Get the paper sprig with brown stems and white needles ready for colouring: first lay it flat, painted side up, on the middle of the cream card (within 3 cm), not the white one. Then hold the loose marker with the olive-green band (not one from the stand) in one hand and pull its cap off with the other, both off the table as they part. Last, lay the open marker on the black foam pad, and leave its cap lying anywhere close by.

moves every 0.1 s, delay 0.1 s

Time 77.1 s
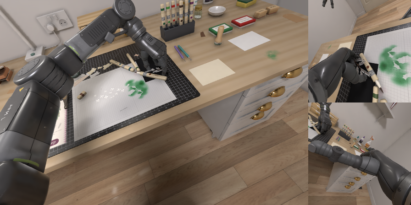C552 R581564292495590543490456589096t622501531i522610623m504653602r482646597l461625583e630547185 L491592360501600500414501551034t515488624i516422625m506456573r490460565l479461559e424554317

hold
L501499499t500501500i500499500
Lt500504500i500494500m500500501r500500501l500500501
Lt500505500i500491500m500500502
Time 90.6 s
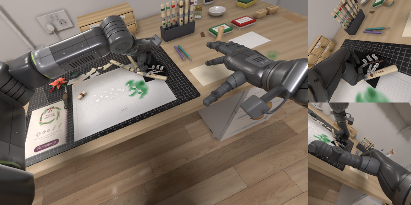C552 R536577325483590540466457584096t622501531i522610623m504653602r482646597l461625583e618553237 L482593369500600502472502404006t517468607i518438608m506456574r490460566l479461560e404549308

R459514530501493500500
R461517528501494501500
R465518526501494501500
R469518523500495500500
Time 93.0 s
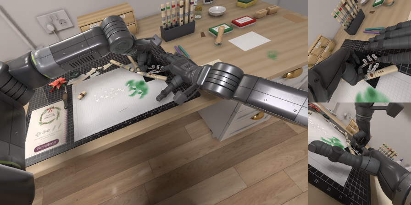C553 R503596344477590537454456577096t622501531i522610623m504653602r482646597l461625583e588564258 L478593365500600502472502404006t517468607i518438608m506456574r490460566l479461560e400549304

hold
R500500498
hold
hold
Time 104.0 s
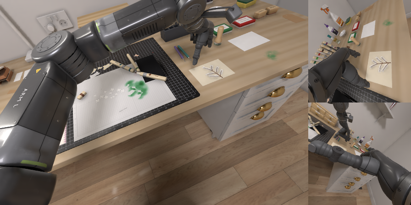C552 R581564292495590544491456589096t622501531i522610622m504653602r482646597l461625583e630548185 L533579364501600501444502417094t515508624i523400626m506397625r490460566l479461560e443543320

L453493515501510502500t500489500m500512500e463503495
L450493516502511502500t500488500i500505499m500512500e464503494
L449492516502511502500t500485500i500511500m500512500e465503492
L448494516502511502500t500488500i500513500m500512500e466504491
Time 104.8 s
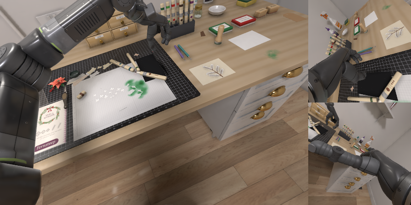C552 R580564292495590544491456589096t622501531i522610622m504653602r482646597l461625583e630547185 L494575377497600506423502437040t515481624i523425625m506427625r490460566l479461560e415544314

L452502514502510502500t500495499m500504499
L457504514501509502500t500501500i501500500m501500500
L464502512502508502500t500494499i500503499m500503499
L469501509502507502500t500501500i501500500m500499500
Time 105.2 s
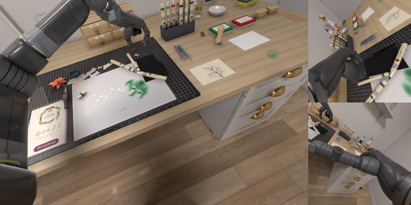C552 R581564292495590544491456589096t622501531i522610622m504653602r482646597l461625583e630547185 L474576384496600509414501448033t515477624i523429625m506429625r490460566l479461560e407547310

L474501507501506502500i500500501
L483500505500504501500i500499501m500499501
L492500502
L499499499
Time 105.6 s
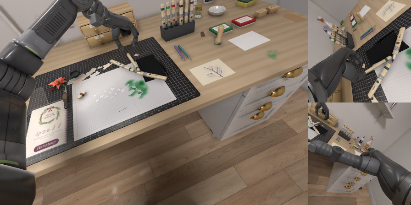C552 R581564292495590544491456589096t622501531i522610622m504653602r482646597l461625583e630547185 L463577388495599511410500456034t515477624i524429626m506429625r490460566l479461560e405548309

hold
hold
L499504500
L498513500
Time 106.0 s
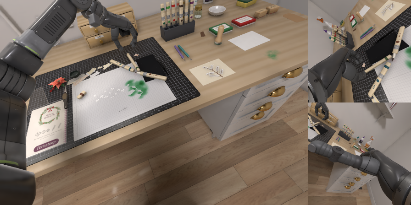C552 R581564292495590544491456589096t622501531i522610622m504653602r482646597l461625583e630547185 L463577387494599511410500456034t515478624i524429626m506429625r490460566l479461560e405548309

L498521500
L498523500e497506498
L498521501
L498517501
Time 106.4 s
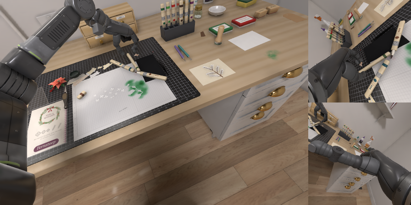C552 R581564292495590544491456589096t622501531i522610622m504653602r482646597l461625583e630547185 L462585388494599511410500456034t515478624i524429626m506429625r490460566l479461560e404550309

L499514500
L500509500
L500505500
hold
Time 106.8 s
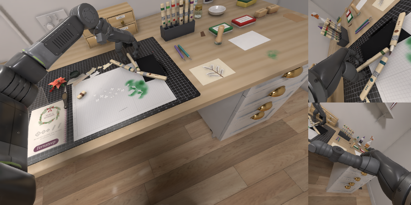C552 R580564292495590544491456589096t622501531i522610622m504653602r482646597l461625583e630547185 L462591388494599511410500456034t515478624i524429626m506429625r490460566l479461560e404552308

L500499499
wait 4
L501498499
hold
hold
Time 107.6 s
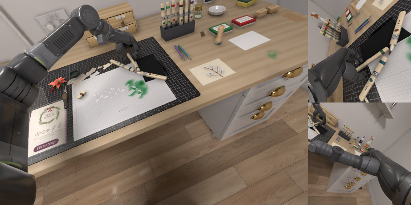C552 R581564292495590544491456589096t622501531i522610622m504653602r482646597l461625583e630547185 L462592389494599511410500456034t515478624i524429626m506429625r490460566l479461560e404552308

hold
Lt500497501i500505500m500504500
Lt500496501i500506500m500505500
Lt500496500i500506500m500505500
Lt500494500i500507500m500505500
Lt500495500i500507500m500505500
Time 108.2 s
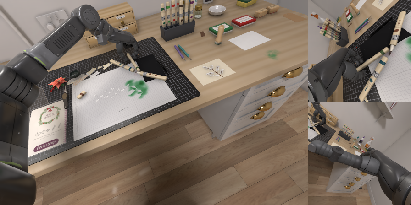C552 R581564292495590544491456589096t622501531i522610622m504653602r482646597l461625583e630547185 L462592389494599511410500456026t515474625i524434626m506433625r490460566l479461560e404552308

Lt500495500i500507500m500505500
Lt500495500i500507500m500505500
Lt500495500i500507500m500505500
Lt500497500i500504500m500505500
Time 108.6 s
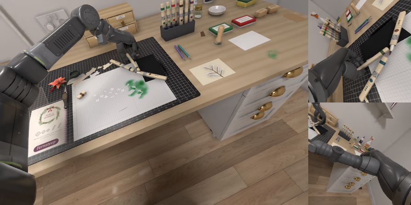C552 R581564292495590544491456589096t622501531i522610622m504653602r482646597l461625583e630547185 L462592389494599511410500456013t515469625i524442626m506439626r490460566l479461560e404552308

Lt500500499i499502499m500506500
Lm500506499
Lt500491498i499507498m500502499
Lt501483496i499509498m500502498r500500497l500500498
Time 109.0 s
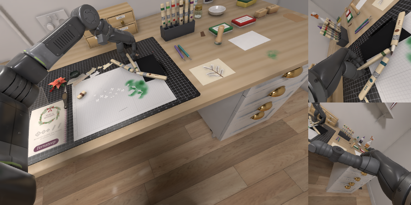C552 R581564292495590544491456589096t622501531i522610622m504653602r482646597l461625583e630547185 L462592389494599511410500456010t515470625i524445626m506445626r490460566l479461560e404552308

Lt502477493i498511496m500505496l501500497
Li497512496m499507496
Lt502480493r500500497l501499497
Lm499508496
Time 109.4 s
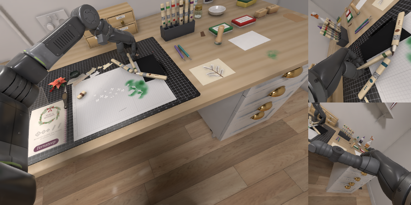C552 R581564292495590544491456589096t622501531i522610622m504653602r482646597l461625583e630547185 L462592389494599511410500456007t514467625i525445627m507444625r491460563l479461557e404552309

Lr500500497l500500498
Lt503481494r499500497l500500498
hold
Lr500499497l500499498
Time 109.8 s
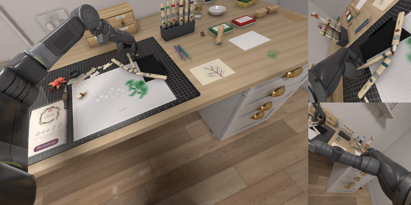C552 R581564292495590544491456589096t622501531i522610622m504653602r482646597l461625583e630547185 L462592389494599511410500456007t514467625i525446627m506444625r490460560l479460554e404552308

hold
Rr500501499
Rt498496510m500499501 Lt504480493i497511495r499499499l500499498
Rt485487541i501498501m501490510r501482514l501495505
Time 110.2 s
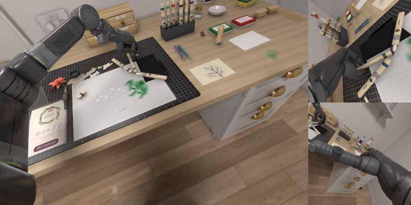C552 R581564292495590544491456589096t622501531i522610622m504653602r482646597l461625583e630547185 L462592389494599511410500456007t514467625i525446627m506444625r490459557l479459552e404552309

Rt462482565i502497502m501476518r504434523l506466521
Rt433486570i502496502m502461520r507402493l515428509 Lr500498499
Rt410499552m501464513r506419456l516423476
Rt432505526r505460452l506450460
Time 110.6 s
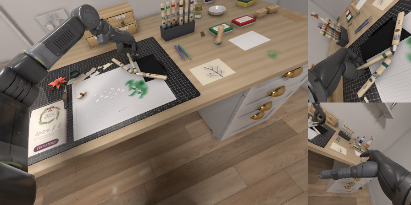C552 R581564292495590544491456589096t586482597i523607624m506629620r485579618l472588604e630547185 L462592389494599511410500456007t514467625i525446626m506444625r490458556l478458551e404552308

Rl504485467
Rt487504501r500499493l503499489
Rr500500495l502500495
Rt498505501i500496501m500498500l502501497
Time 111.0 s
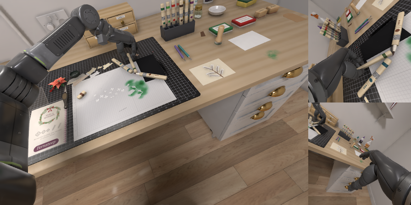C552 R581564292495590544491456589096t517487623i524606624m506607625r490540570l477538563e630547185 L462592389494599511410500456007t514467625i525446626m506444625r490457556l478458551e404552308

R498498501t499512501i500490501m500493500 L499494500
R495497503501499499500t500516501i500486501m500488500 L499487502t505480494
R490496507501498498500t500515501i500488500m500488500 L499475503
R487495509502498498500t500514500i500489500m500488500 L500466500500499500500
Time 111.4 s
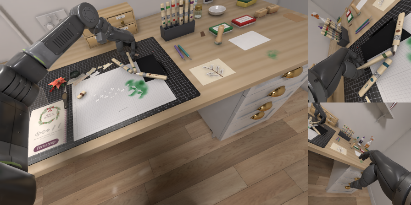C552 R580563292495590544490456589084t515499624i524595626m506600625r490540566l479539560e630547186 L462590389494599511410500456007t515467625i525446626m506444625r490457556l478458551e404552309

R484493512503497498500t500513500i500489500m500488500 L504464495497495500500
R482492514503497498500t500512500i500489500m500488500 L508471490493490499500
R479492518504496498500t500510500i500489500m500488500 L511480488490487499500
R475491520504496497500t500502500i500495500m500488500 L512487488489485499500
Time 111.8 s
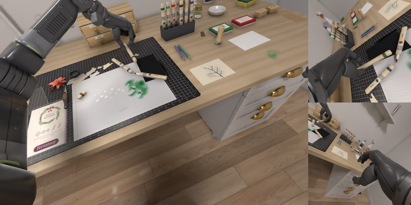C552 R573561298496588547485453587052t515515624i524581626m506584625r490540566l479539560e630546195 L463577388495600506414498450007t515467625i525446626m506444625r490457556l478458551e406547310

R473490521504495497500t500502500i500495500m500495500 L513490487488485499500e508490503
R473489522505495496500t500502500i500497500m500495500 L512491487488485499500
R473489522505495497500t500507499i500495499m500498499r500500499l500500499 L511491487489485499500
R472490522505495497500t500499500i500499500m500499500l500499500 L512493487489485499500
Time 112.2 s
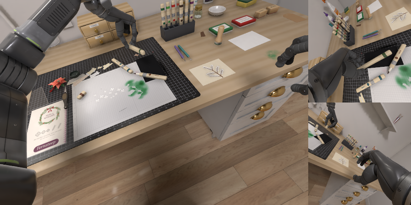C552 R563557307496586551477449583039t515520624i524574626m506574625r490540566l479539560e629545210 L468573382497599488426490434007t515467625i525446626m506444625r490457556l478458551e409543311

R473490522505495497500t500499500l500499500 L512492487489485499500
R473490522505495496500t500498500m500500501l500500501e487494533 L512491487489485499500
R473490522505495496500 L512491486489485499500
R473489521505496497500 L511491486489485498500
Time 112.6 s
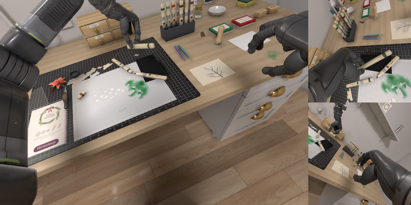C552 R551554317496582556469445578037t515521624i524573626m506573625r490540566l479539560e624544225 L473570377503596473442479422007t515467625i525446626m506444625r490457556l478458551e412541312

R473491521505496497500 L511493486489484499500
R473490522505495497500 L511492487489485499500
R473490522505495497500r500500501 L512492486488485499500
R473489522505495497500 L512492486488485498500
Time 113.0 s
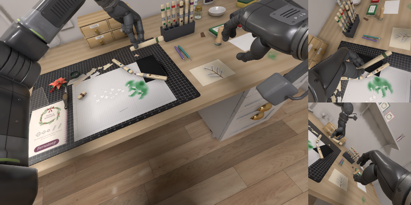C552 R540550327497579562461442572037t515521624i524573626m506573626r490540566l479539560e617542238 L478568371512591459459467415007t515467625i525446626m506444625r490457556l478458551e414540313

R474489521505495497500 L511492486489485499500
R474489521505495497500l500500499 L511491486489485499500
R475490520505495497500 L512491486489485499500
R477491519504496497500 L512492486489485499500e505495501
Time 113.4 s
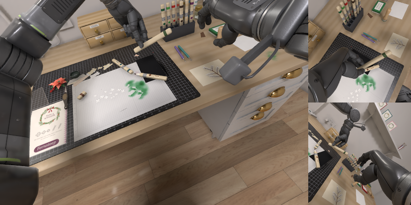C552 R529546336496575566453440565036t515521624i524573626m506573626r490540566l478539560e609540248 L483565365524582449477453414007t515467625i525446626m506444625r490457556l478458551e416539313

R479492518504496497500 L511493486489486499500e503495500
R480492516504496498500 L510493486490486499500
R482493514503497498500 L509494487491487499500
R484492513503497498500 L509493489491489499500
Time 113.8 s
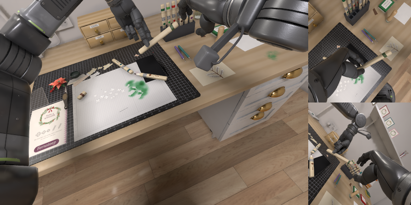C552 R519543345495572570447439559036t515521624i524573626m506573626r490540566l478539559e601539256 L488562360536574443494441420007t515467625i525446626m506444625r490457556l478458551e416537313

R486493511503498498500 L507494491493491499500
R488495509503498499500 L506495491494492499500
R492496505 L504497494496495500500
R498498502501499500500 L502498497498498500500t505480493i496512496
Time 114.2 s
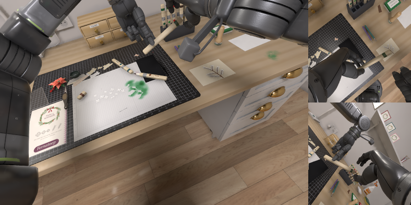C553 R509540346494569572443438554036t515521624i524573626m506573626r490540566l478539559e591536256 L488559352546567442505433426007t515467625i525445626m506444625r490457556l478458551e412536309

hold
hold
R500499498
hold
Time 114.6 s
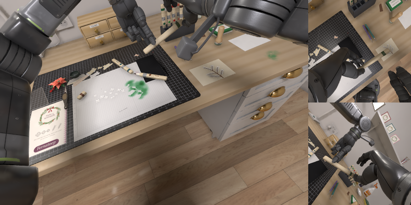C553 R508540347493569572443438553036t515521624i524573626m506573626r490540566l478539559e591536257 L488559352547566441506431428007t516467625i524445627m506445625r490457556l478458551e413536309

hold
R501499497
hold
hold
R501498499 Lt503480493i497514495m500506498
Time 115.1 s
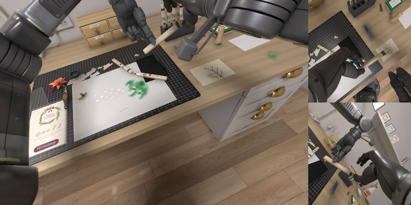C553 R508540347493569572443438553036t515521624i524573626m506573626r490540566l478539559e591537257 L488559352547566441506431428007t516467625i524444627m506445625r490457556l478458551e413536309

hold
R501500501499500501500t500502501i500498500m500498500
R502507506498499503500t500506499i500496499m500496499r500501499
R503514513496499506500t500500501i500499500m500499500
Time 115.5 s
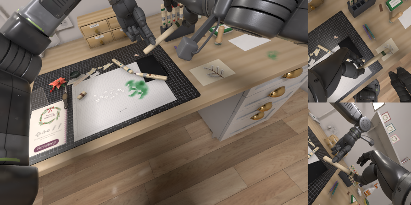C553 R508540347493569572443438554036t515521624i524572626m506572626r490540566l478539559e591537257 L488559352547566441506431428007t516467625i524445627m507445625r490457556l478458551e413536309

R504518517495498508500t499500500i500499500
R503517517496498507500t500499500m500501500
R501515515498499504500r500500501
R499512512499500502500 Lt502480493i498513495m499506497
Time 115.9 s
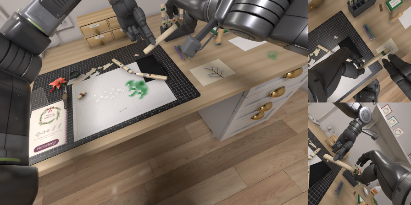C553 R509547354485572567447436556032t515523624i524570625m506571625r490541566l478539559e590541258 L488559352547566441506431428007t516467625i524445627m507445625r490457556l478458551e413536309

R498509508
R499505505
R500502501
R500500499
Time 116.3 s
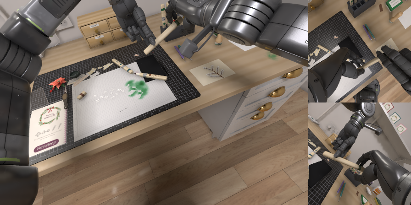C553 R508552358484573567448436557032t515523624i524570625m506571625r490540566l478539559e587544260 L488559352547566441506431428007t515467625i525446627m506444626r490457556l478458551e413536309

hold
hold
R499496498502500497500t500502500i500498500m500497500
R497494497503501494500t501509499i500495499m500496499r500500499
R496493496504501492500t500501500i500499500m500499500
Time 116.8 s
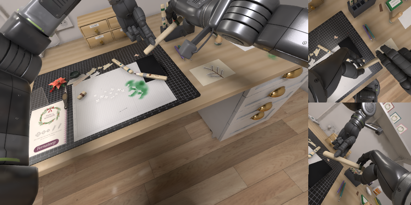C553 R508552358485572567448436557031t515524624i524569625m506570625r490540566l478539559e587544260 L488559352547566441506431428007t515467625i525446627m506444626r490457556l478458551e413536309

R497494496504501492500t500508499i500496499m500496499
R499495497t499497501i500502501m500500501
Lt504480493m499508496
Rm500502501r500500501
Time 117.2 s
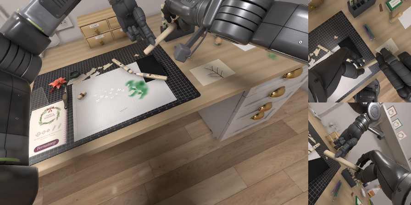C553 R507550357492570571442439554021t515530624i524566625m506566625r490540566l478539559e586541261 L488559352547566441506431428007t515467625i525446627m506444626r490457556l478458551e413536309

hold
hold
hold
Rt500506500i500494500m500494500
hold
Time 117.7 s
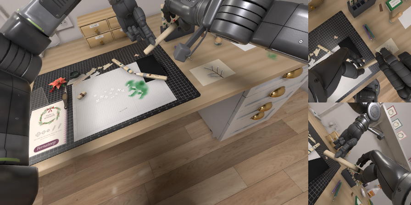C553 R507550357492570571442439554027t515526625i524568626m506568626r490540566l478539559e586541261 L488559352547566441506431428007t515467625i525446627m506444626r490457556l478458551e413536309

Rt500506500i500493500m500494500
Rt500505500i500493500m500494500
Rt500505500i500493500m500494500
Rt500500499i500498499m500497499
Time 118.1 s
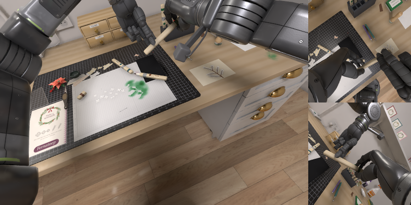C553 R507550357492570571442439554014t515531625i524560626m506561626r490540566l478539559e586541261 L488559352547566441506431428007t515467625i525446627m506444625r490457556l478458551e413536309

Rt501509497i499495498m500497498r500500499
Rt502518494i498493497m500495497r500500497l501501498
Rt502523492i498490496m500492496
Rr500500497l501501497
